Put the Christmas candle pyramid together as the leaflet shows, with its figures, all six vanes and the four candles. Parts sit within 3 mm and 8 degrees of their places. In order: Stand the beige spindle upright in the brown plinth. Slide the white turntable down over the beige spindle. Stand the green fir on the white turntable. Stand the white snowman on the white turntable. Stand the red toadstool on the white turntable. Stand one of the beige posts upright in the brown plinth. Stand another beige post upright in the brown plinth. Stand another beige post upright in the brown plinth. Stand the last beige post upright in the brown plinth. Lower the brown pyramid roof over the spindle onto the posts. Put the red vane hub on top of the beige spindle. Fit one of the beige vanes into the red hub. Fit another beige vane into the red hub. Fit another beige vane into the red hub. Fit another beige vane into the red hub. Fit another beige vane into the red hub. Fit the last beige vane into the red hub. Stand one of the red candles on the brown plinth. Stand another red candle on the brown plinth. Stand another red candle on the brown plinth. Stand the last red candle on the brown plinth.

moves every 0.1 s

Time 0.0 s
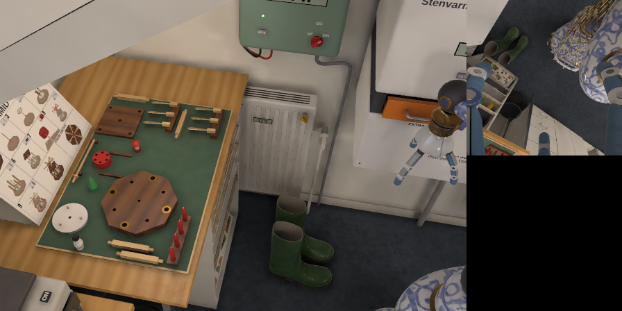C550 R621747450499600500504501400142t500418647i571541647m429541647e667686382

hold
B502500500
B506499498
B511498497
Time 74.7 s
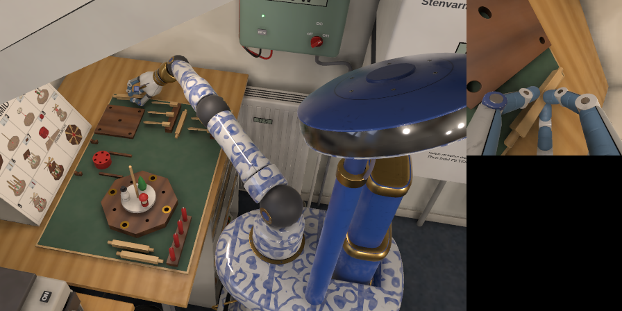C550 R404806577426566513482462591009t500485646i506503642m488509645e484747497

R503484498
R503484497
R502487498t500509496i500499500m507489495
R501493499
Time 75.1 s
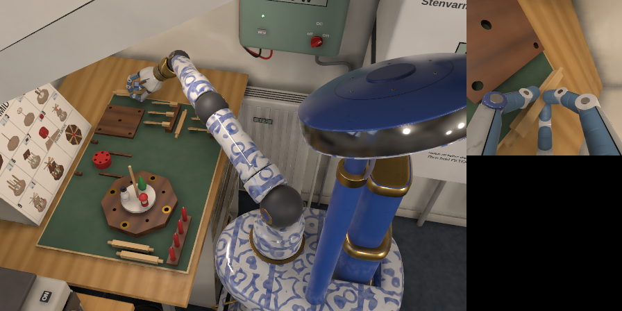C550 R405801576426566513482462591009t500485646i506503642m488509645e484742496

Ri499499500m507488494
Rt500510496m508488494
Rt500510495
R500499500i499499499m509487493
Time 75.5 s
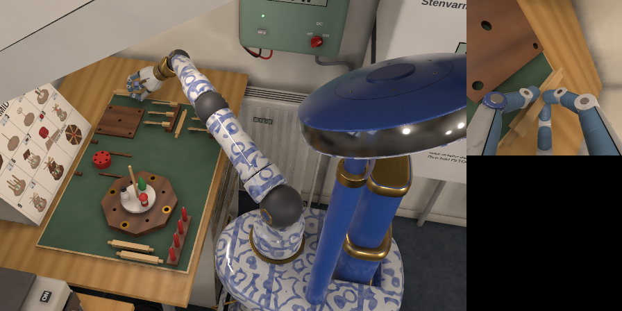C550 R405800576426566513482462591009t500485646i506503642m487508646e484742495

R500495499498500500500t500511495
R500489498495502499500i498499499
R500479494490504498500t500511494m509486492
R500468488484507498500t500512494m510486492
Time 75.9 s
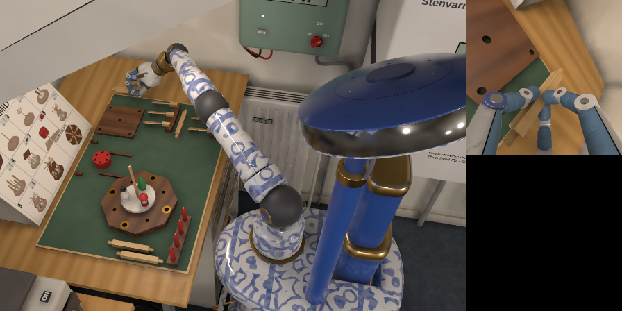C550 R405794574428568509485472595008t500485646i506503642m487508646e484741496

R500461479479509497500i498498498m511485491
R500459470477511496500i497498498
R500461462476511494500
R500464456476511493500i498499499
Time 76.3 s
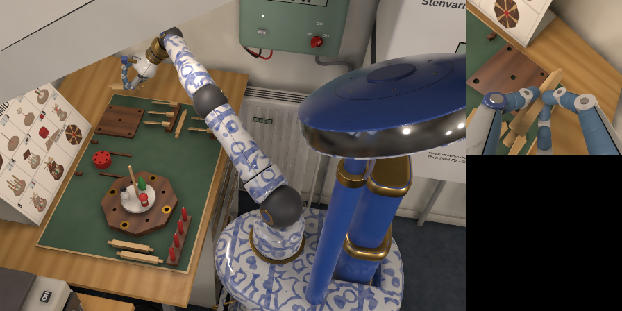C550 R406778561433574497500504600008t500485646i505502642m487508646e483732491

R500468451478511493500
R500472446479511493500e490462466
R499476444480510492500e492467464
R499479443481510491500i499500500m511484491e494469465
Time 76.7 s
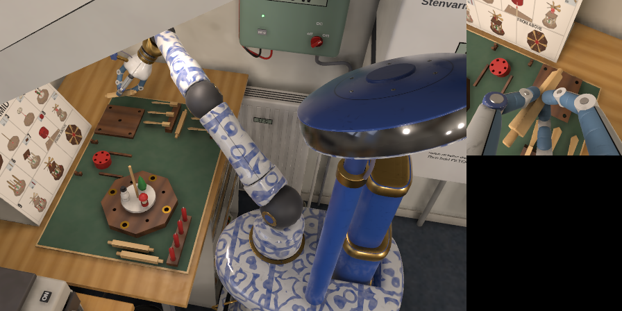C550 R407767539440579485518531593008t500485646i505502642m487508646e481716478

R500482443482510491500e496471464
R500484441482510491500
R500487440483510490500
R500490440483510490500
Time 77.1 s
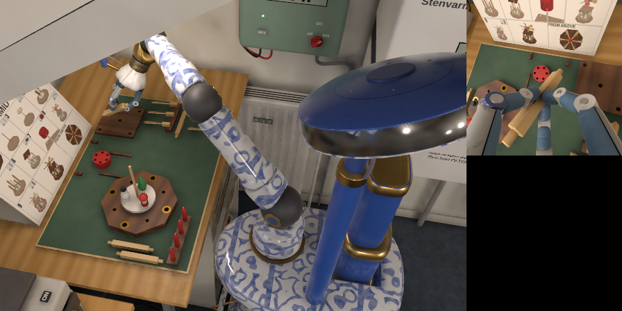C550 R408761517447581475534547581008t500485646i505503642m487508646e481704462

R500493440484510489500
R500496440484510488500
R500499439483511487500t499512494i501500500m511485491
R500503440483512486500
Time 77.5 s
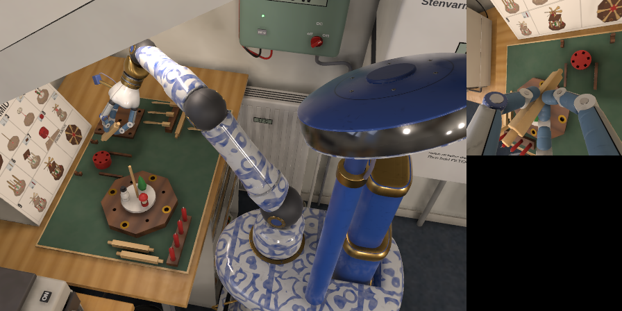C550 R409760489457582463557556560008t500485646i505503642m487508646e484696449

R499507441483512485500e501493473
R499512443484513484500
R499518447483514482500
R500524453483514481500
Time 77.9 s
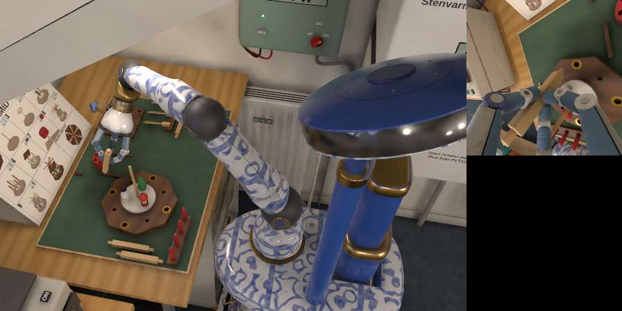C550 R410764468467582454577552537009t500485646i506503642m487508646e484694439

R500532463484513481500
R500536472486513481500
R499535483489510484500t499512494i497499499m511486492
R499529490493507489500
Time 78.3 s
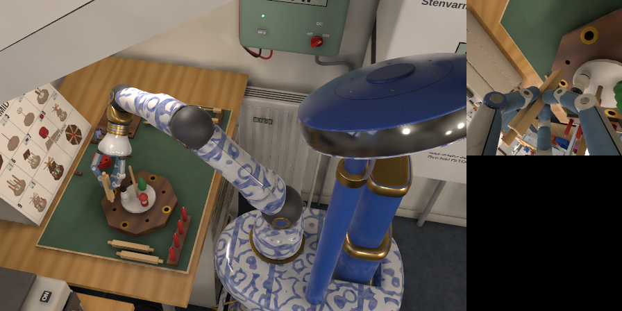C550 R411778456479580443593534513008t500485646i506503642m487508646e477699438

R500521496496504494500
R501512498t499513493m511485491
hold
R500501500500500500500
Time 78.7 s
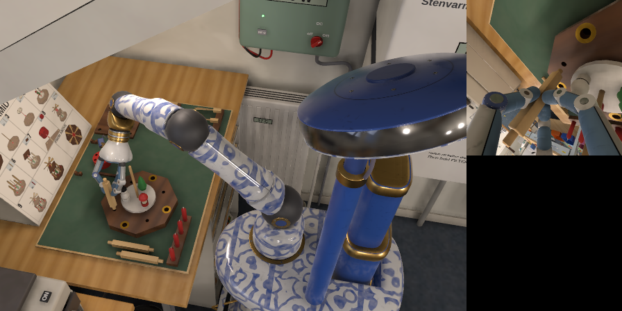C550 R411784454482579441595529509008t500485646i505503642m487508646e474702438

Rt499512494i498499498m511486492
hold
hold
R500500501502500501500
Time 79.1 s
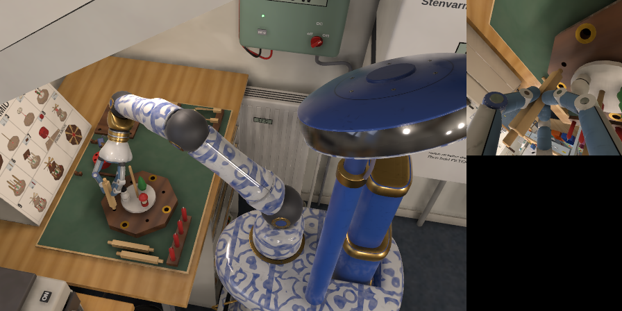C550 R411785454482579441595529509008t500485646i505502641m487508646e474702438

R499502501504500502500
R499504501504500501500
R500505500
R500503500
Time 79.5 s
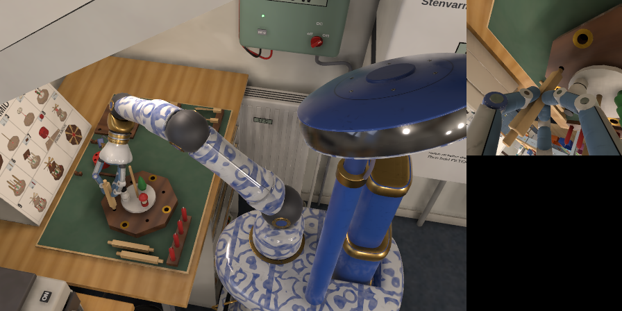C550 R411786455481581444595529510008t500485646i505502641m487508646e474702437

R500501500
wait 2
R500501500
R500502499
R500503499
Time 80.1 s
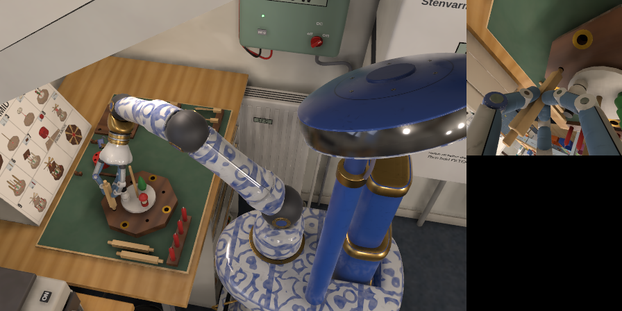C550 R411787455481581444595530510008t500485646i505502641m487508646e474702437

R500503499
R500504500
R500505500t499512493i499498499m512486491
R500505500t499512493
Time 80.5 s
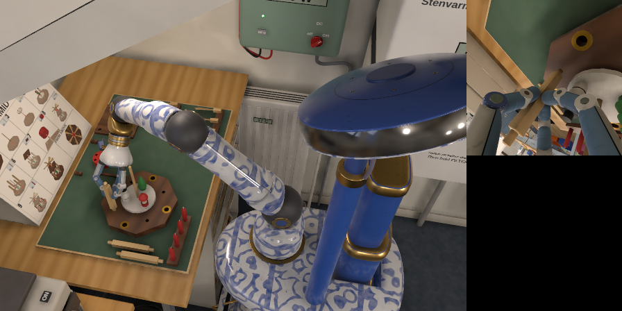C550 R411789455481581444595530510008t500485646i505502641m487508646e473702437

R500505500500499501500t499512494
R500505500
R500505500e496503498
R500504500t499513494
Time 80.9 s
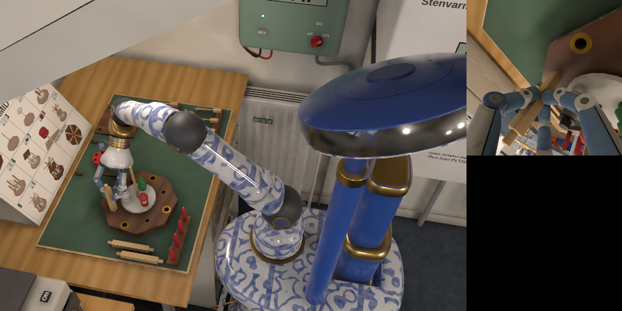C550 R411791455481581444595530511008t500485646i505502641m487508646e472703437

hold
hold
R500500500
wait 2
Rt499512494m511486492
hold
Rt499513494i500498500
Rt499507497i500499500m507493496
Rt500501500i499500500m501499500
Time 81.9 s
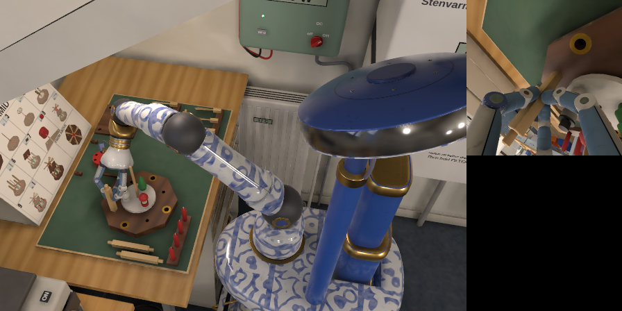C550 R411791455480581444595530511008t500484646i505501641m487508646e472704437

R500500500t500499500i500501500m499500500
Rt500498500i502501500m499500500
Rt500498499i503502500m498500499
Rt500498499i503502500m498501499
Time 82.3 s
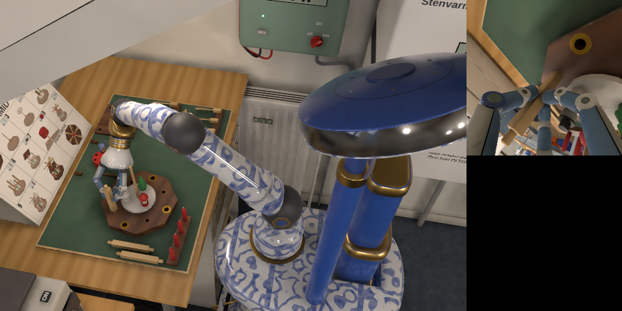C550 R411791455480581444595530511012t500482646i506503641m485509646e472704437

Rt500495500i508505503m495502500
Ri509506504
Ri509506504m497502501
Ri506504503
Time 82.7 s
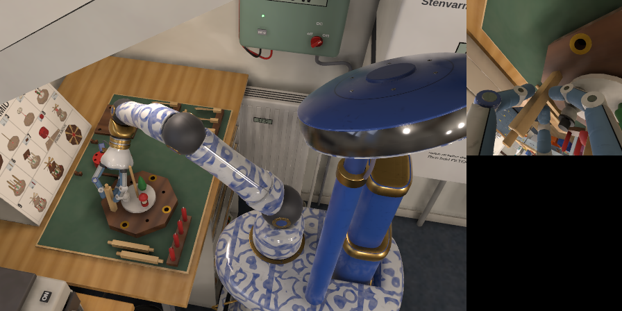C550 R411791455480581444595530511025t500477646i515508645m481511646e472704437

R500498500i504503502
R500496500
R500491500i502501500
R500484500
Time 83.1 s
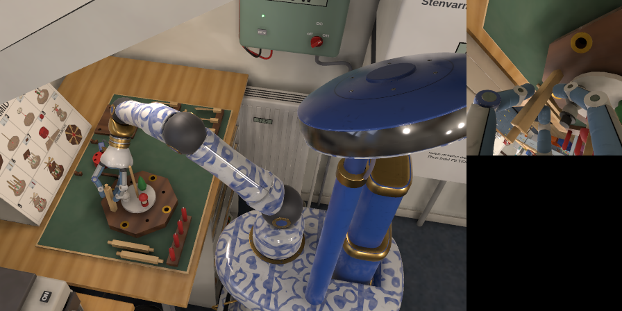C550 R411789455480581444595530511029t500477646i519511646m481511646e473703437

R500478500
R500475500501500500500
R501472501503499499500i499500500m501499500
R502467503506499499500t500504499i494497498m506496498
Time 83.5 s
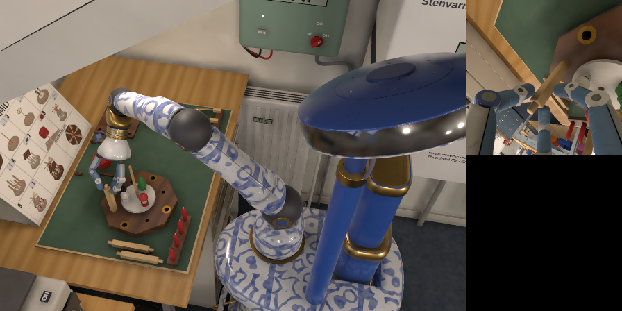C550 R411779455481582446595530512029t500477646i520511646m481511646e477699436

R506464510512499497500t500500501i499500500m501499500
R512464521520499496500t500505499i494497498m506497498
R518469532526498494500t500500501i502501501m498502501
R524479544528498493500
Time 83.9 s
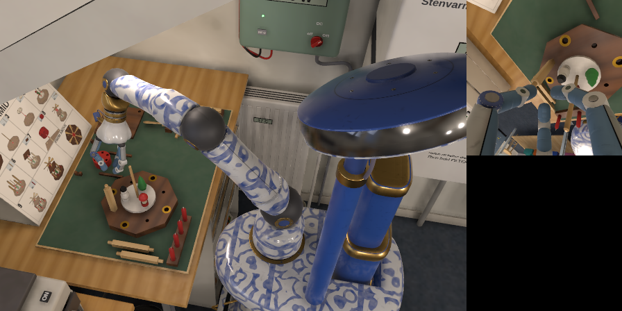C550 R414767462484592464595524518021t500480646i516509645m485509645e485693431

R528492552527498493500
R530504556525498493500t500499500e503498491
R531513558524498493500
R530519556523499493500m499500500
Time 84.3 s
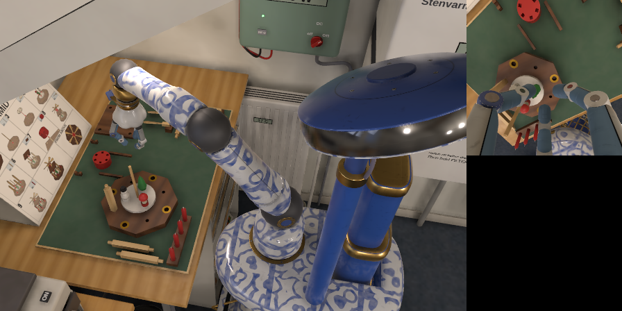C550 R426766488492600503596507527027t500479647i518511646m482511646e487691428

R531524556523499493500
R531528555523498493500
R529531554523498492500
R528534551524498492500
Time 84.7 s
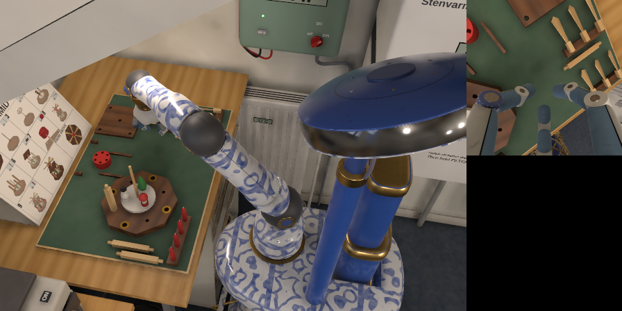C550 R438776512500594533595490529027t500478647i519511646m481511646e482694427

R526538547525499491500
R523541541526499491500
R518539532525499491500
R513535522522498492500
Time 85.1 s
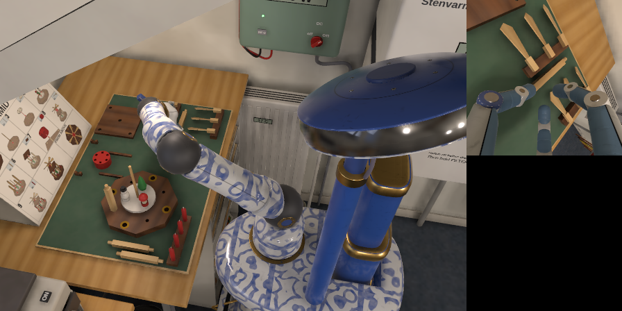C550 R446792530509577563593471523027t500478647i519511646m481511646e468708423

R509527512516499494500
R504519505509499497500
R502510502504499499500
hold
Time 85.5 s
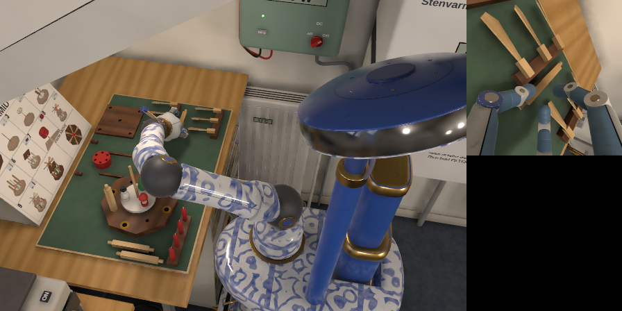C550 R448800534511566574591463519027t500478647i519511646m481511646e459720418

hold
hold
hold
Re503494505
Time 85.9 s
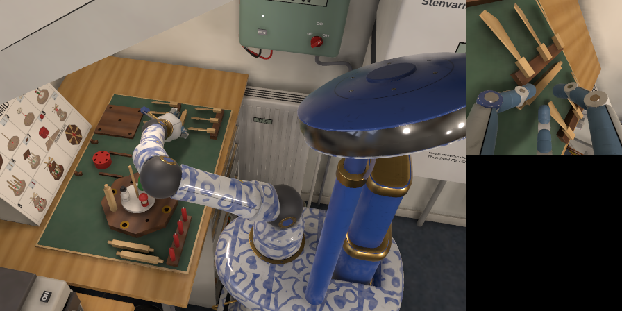C550 R449800534511566575591463519027t500478647i519511646m481511646e459720418

Re507488509
R500500500500501500500e508486511
Re508486511
Re509486512
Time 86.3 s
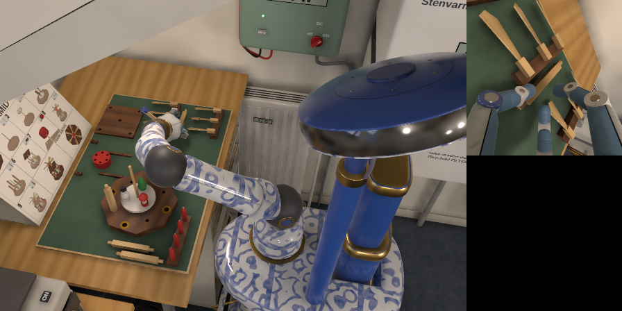C550 R449800534512566574591463518027t500478647i519511646m481511646e462715422

R501500501e510486513
Re511486514
Re512485515
Re512486516
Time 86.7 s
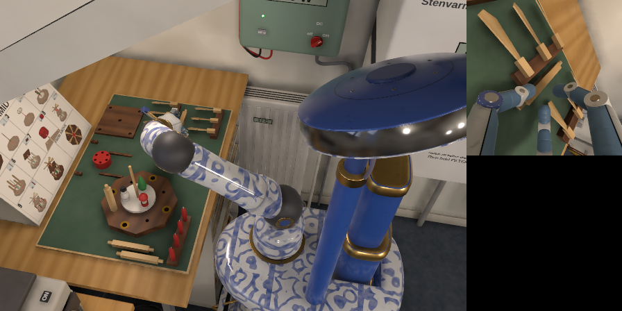C550 R449800534512566574591463518027t500478647i519511646m481511646e466710428

R500499500501500500500e509490512
Re504496505
hold
hold
R500504499499499500500
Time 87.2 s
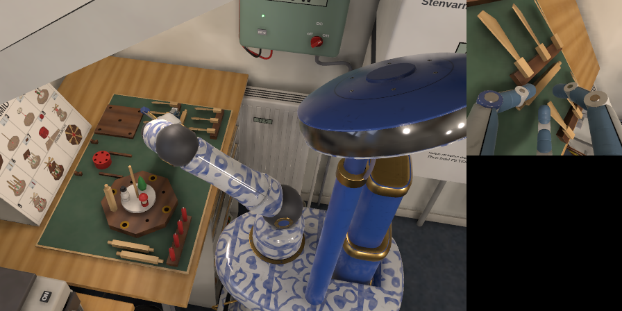C550 R449800534512565575591463518027t500478647i519511646m481511646e468707431

R500510499e494507498
R501516499499500500500e488514496
R500518499e485517494
R500514499e489514495
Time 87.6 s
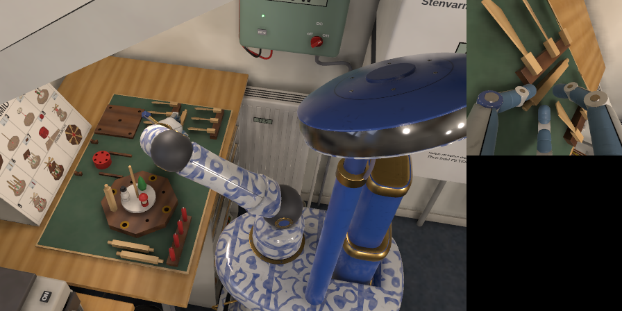C550 R449805534512566574591463519027t500479646i519511646m481511646e464712430

R500509500e493510497
Re497504498
hold
hold
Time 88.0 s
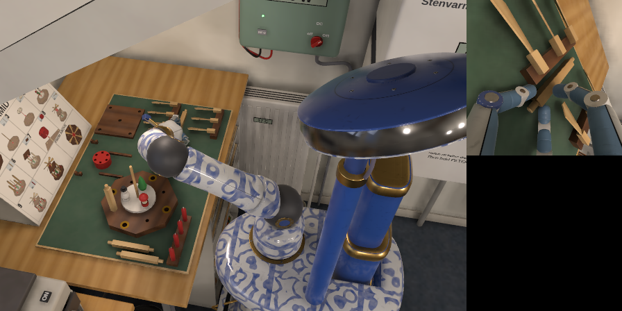C550 R449808534511566574591463519027t500479646i519511646m481511646e462714429

Rt500501500i498499500m502499500
Rt500504500i496498500m504498500
Rm504498500
Rt500504500i496498500m504497500
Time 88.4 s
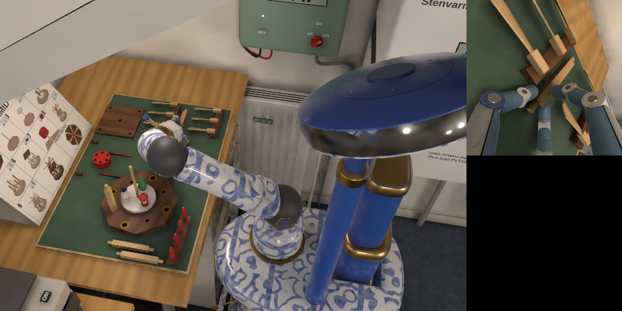C550 R449808534511566574591463519020t500482646i516509646m484509647e462714429

R500500500t500499500i500499500m501499500
Rt500504498i494496497m507496496
Rt500510495i488493493m513492492
Rt500513493i484491490m516490490
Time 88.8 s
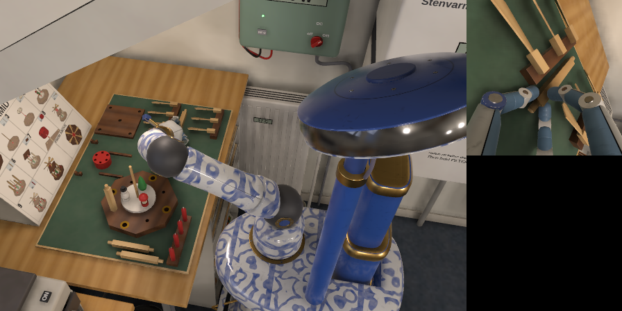C550 R449808534511566574591463519012t500484645i509505644m488509645e462714429

Rt500512494i490494494m513490492
Rt500510496i496497498m510490494
Rt500508497i499499500m508491495
hold
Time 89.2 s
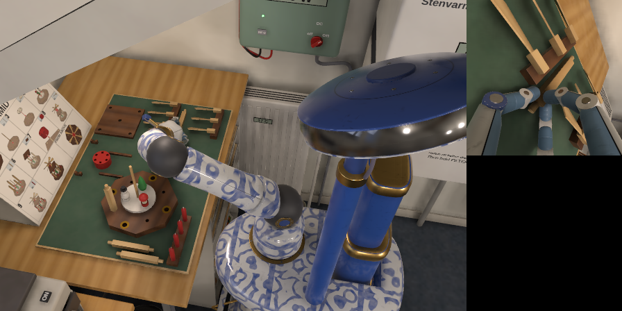C550 R449808534511566574591463519009t500485646i507504642m488509645e462714429

Rm507490495
hold
R500499498
R499497494
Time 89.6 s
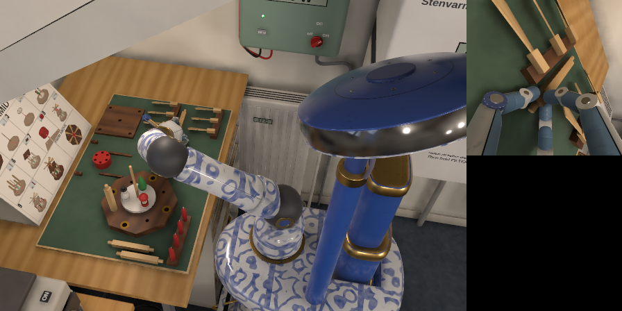C550 R449808533511566574591463519009t500485646i507504642m488509645e462714428

R498495487m507489495e501498486
R496494481e502498479
R495493475t500509496m506488495e503498475
R495492474i497499499e505497474
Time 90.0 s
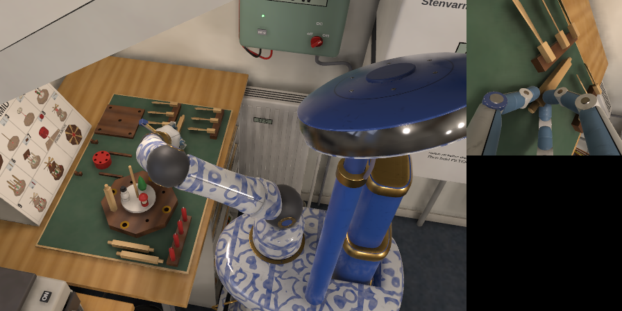C550 R447805525511566574591463519009t500485646i506503642m488509646e464713421

R496493478t500510495i496498498m508488494e504498477
R497496484t500511494i496498497m509487493e502501482
R498498491t500512494i496497497m510486492e501501490
Re500501496
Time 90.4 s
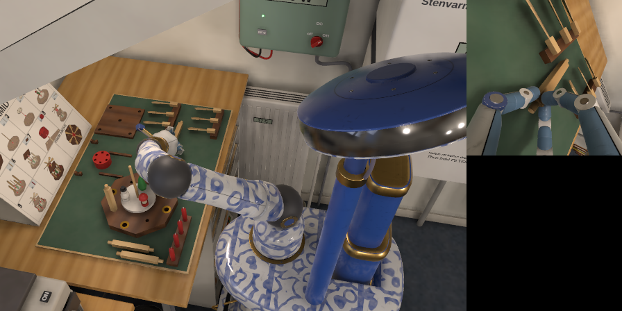C550 R447804519511566574591463519007t500485646i504502641m488508646e465713413

hold
hold
R500497500
R500494500499500500500e503497499
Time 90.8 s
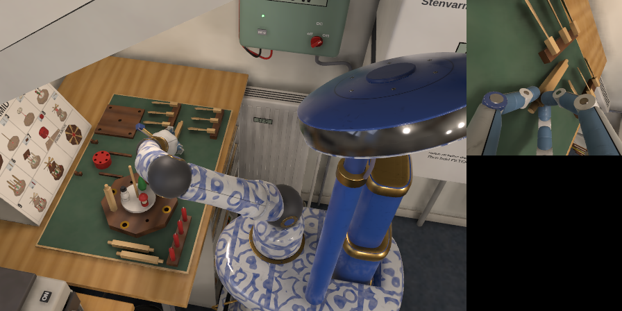C550 R447803519511566574591463519007t500485646i504502641m487508646e465713413

R500487500498500500500e508490501
R499482499495500501500t500512494i498498499m510486492e516480508
R497475497490501504500e529464521
R494470493484501506500
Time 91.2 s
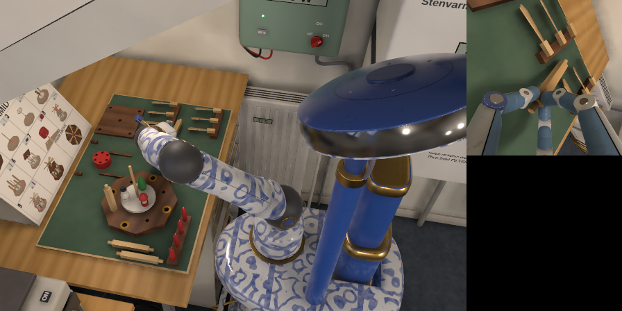C550 R446795517510574567592468522007t500485646i504502641m487508646e472705417

R488464487477501508500t500513493i497498498m511485491
R483461481473502510500
R477459474470503510500
R472460467468502510500
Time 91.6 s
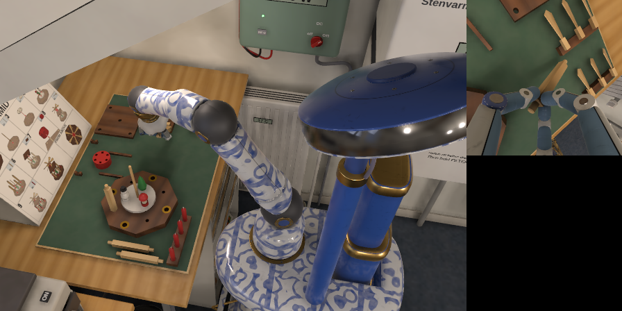C550 R440781509503592539595485527007t500485645i504502641m487508646e490690433

R468464463467502510500
R468469462466503510500
R468478463465503510500
R471487466465503509500
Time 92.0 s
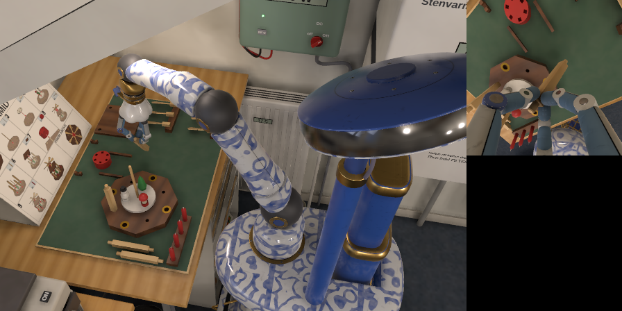C550 R427769492492599494596509525007t500485645i504502641m487508646e491690441

R477498474467503508500t500514493i498499499m511484491
R483508481469502507500
R489515488476502506500
R494517494483501504500
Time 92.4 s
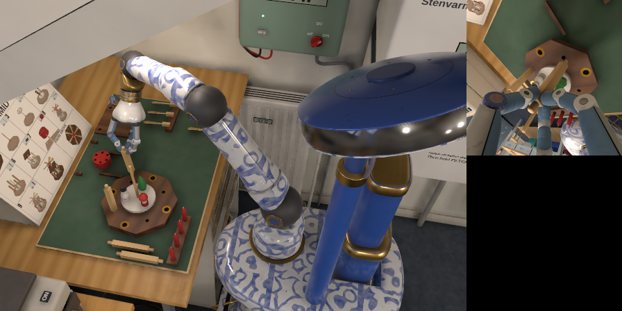C550 R420771481484587453596526514007t500485646i504502641m487508646e484697452

R498514497490501502500
R500510500
hold
hold
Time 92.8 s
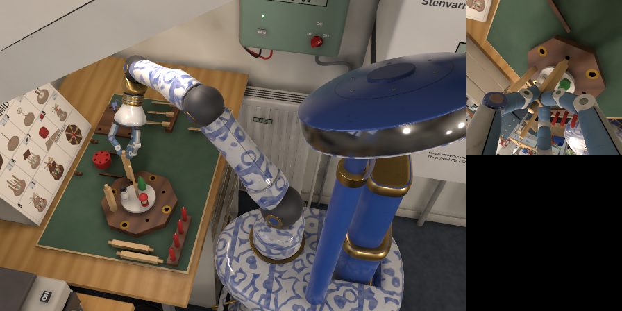C550 R420774481483583448595527512007t500485646i504502641m487508646e482700455

Rt500513493i499499500
hold
R500500499
R499502500
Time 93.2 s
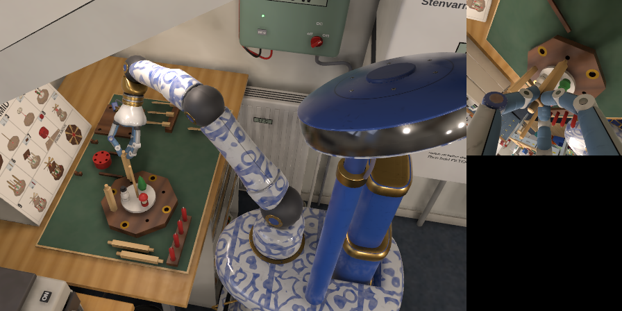C550 R420774481483583448595527512007t500485646i504502641m487508646e482700455

R499505500500500501500
R499506500
R500505500
R500505500
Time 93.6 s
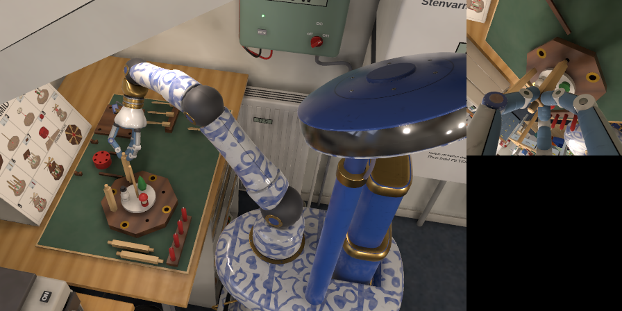C550 R419777481482583448595528512007t500485646i504502641m487508646e482700456

R500505500
R500504500
R500500500
hold
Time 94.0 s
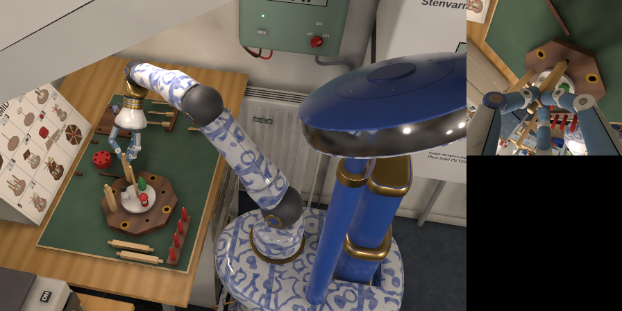C550 R419777481482583448595528512007t500485646i504501641m487507646e482700456

hold
hold
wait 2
R500498500
R500496500
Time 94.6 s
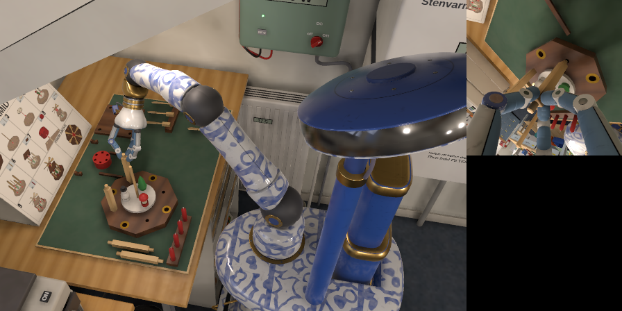C550 R419777481482583448595528512007t500485646i504501641m487507646e482700456

R501495501501500500500
R502495501
R501498501
R501502500
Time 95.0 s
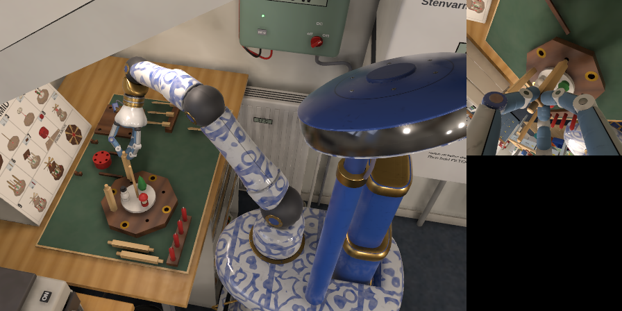C550 R420775481482584448595528512007t500485646i504501641m487507646e482699455

R500503500
hold
Rt499513493i500499499
hold
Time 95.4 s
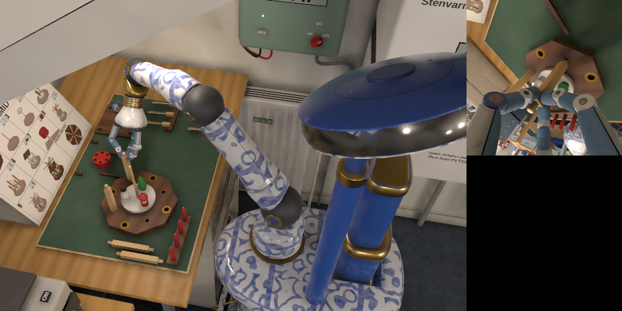C550 R420776481482584448595528512007t500485646i504501641m487507646e482700455

hold
R500501500
R500502499
R500503499
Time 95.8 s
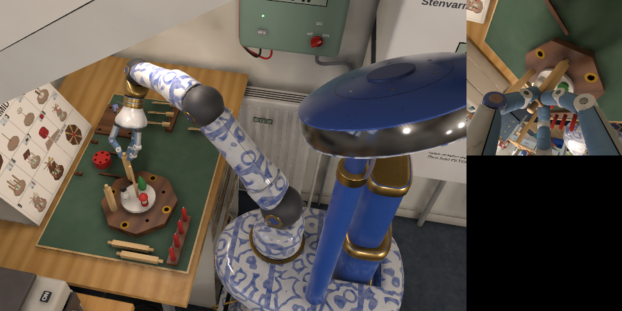C550 R420777481482584448595528512007t500485645i504501641m487507646e482700455

R500503499
R500504500
R500505500501499501500
R500499500500500500500
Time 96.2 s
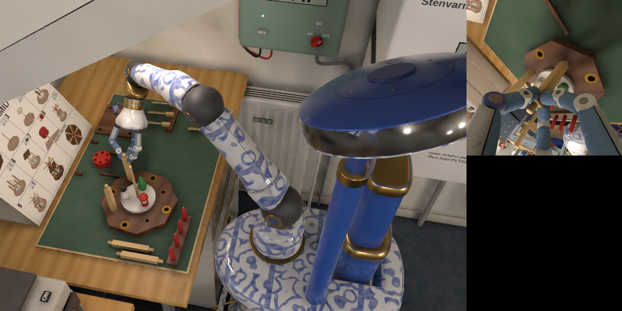C550 R420778481482584449595529513007t500485645i504501640m486507646e482700455

R500498500500500500500i495499497m513487491
hold
Rt499513494i499501500m512486491
Rt499514493m513485490
